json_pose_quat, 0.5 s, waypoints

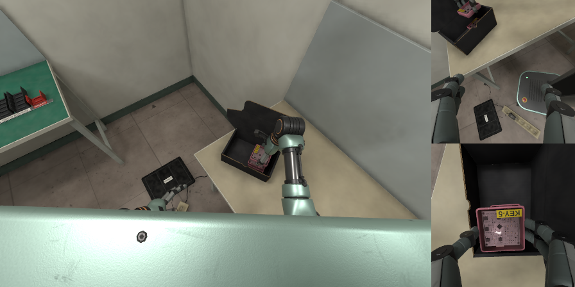R 451 -189 910, 6 13 -99, 90 -44 0, 73, tips 0 -48 146, 12 42 147, -12 42 146. L 216 123 936, 30 -58 -76, -95 -17 -25, 126, tips 0 75 145, 12 -74 147, -12 -74 146. Base. Head 2 62. Camera 116 3 1629, 47 1 -88, 3 -100 0
{"right": {"position": [0.451, -0.189, 0.910], "rotation": [0.039, -0.846, -0.528, -0.058], "gripper": 0.073, "thumb": [0.000, -0.048, 0.146], "index": [0.012, 0.042, 0.147], "middle": [-0.012, 0.042, 0.146]}, "left": {"position": [0.216, 0.123, 0.936], "rotation": [0.122, 0.692, -0.632, 0.328], "gripper": 0.126, "thumb": [0.000, 0.075, 0.145], "index": [0.012, -0.074, 0.147], "middle": [-0.012, -0.074, 0.146]}, "base": [0.000, 0.000, 0.000], "head": [0.032, 1.084]}

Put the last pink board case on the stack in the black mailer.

{"right": {"position": [0.458, -0.192, 0.852], "rotation": [0.038, -0.846, -0.528, -0.059], "gripper": 0.058, "thumb": [0.000, -0.034, 0.145], "index": [0.012, 0.028, 0.145], "middle": [-0.012, 0.030, 0.146]}, "left": {"position": [0.216, 0.122, 0.936], "rotation": [0.121, 0.692, -0.632, 0.328], "thumb": [0.000, 0.075, 0.146], "index": [0.012, -0.074, 0.146]}}
